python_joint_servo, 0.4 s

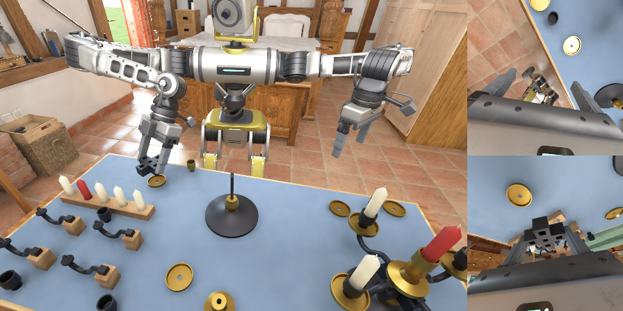R joints 109 41 -107 120 72 -90 -68, 453 -193 126, 42 -28 -87, 56 83 0, 72. L joints 123 74 -110 114 -77 98 -100, 370 340 166, 0 0 -100, 66 -75 0, 110. Torso joints 351. Base. Camera 895 63 488, -81 -6 -59, -8 100 1
right.servo_j([1.907, 0.720, -1.873, 2.089, 1.262, -1.569, -1.192])
right.gripper.move(0.072)
left.servo_j([2.152, 1.298, -1.924, 1.991, -1.350, 1.702, -1.743])
left.gripper.move(0.110)
torso.move(0.351)
base.move(0.000, 0.000, 0.000)

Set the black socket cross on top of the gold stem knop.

right.servo_j([1.924, 0.475, -1.760, 1.941, 1.339, -1.571, -1.308])
right.gripper.move(0.062)
left.servo_j([2.153, 1.300, -1.923, 1.992, -1.350, 1.702, -1.744])
